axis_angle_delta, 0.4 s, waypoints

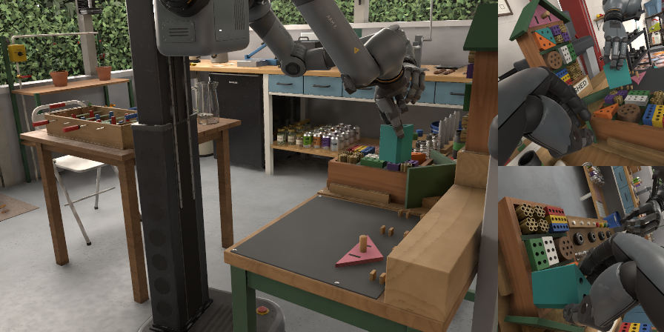R 592 -110 190, 36 12 -92, -31 95 0, 31, tips 17 21 124, 25 68 125, 6 69 125, -13 41 62. L 570 204 211, -7 -53 -85, -52 74 -42, 10, tips 17 -34 123, 25 -60 124, 6 -60 125, -14 -60 121. Base. Camera 702 -1224 441, -38 88 -29, 92 39 -3

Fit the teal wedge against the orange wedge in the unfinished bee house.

right position: 3.8 9.5 -0.3; rotation: 0.02 0.00 1.00 13.3; gripper: 1.6; thumb: 0.1 0.5 -0.1; index: 0.0 -0.3 -0.1; middle: 0.0 -0.1 0.0; ring: 0.0 0.0 0.1
left position: 0.0 0.0 0.0; rotation: -0.82 0.49 -0.31 0.1; gripper: 1.0; thumb: 0.0 0.0 0.0; index: 0.0 0.0 0.1; middle: 0.0 -0.1 0.0; ring: 0.0 0.0 0.0
base: 0.0 0.0 0.0
